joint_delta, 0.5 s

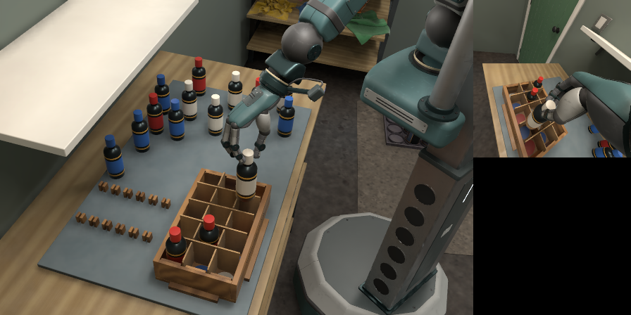R joints -85 26 105 10 19, 90 598 1060, -19 6 -98, 35 94 -1, 16, tips 14 32 125, 22 63 125, 4 63 125. Torso joints 698. Base. Camera -409 1058 1690, 55 -47 -69, -62 -78 4

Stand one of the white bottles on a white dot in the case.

R435646253599502485t501509498i499494498m500498500 B500500500
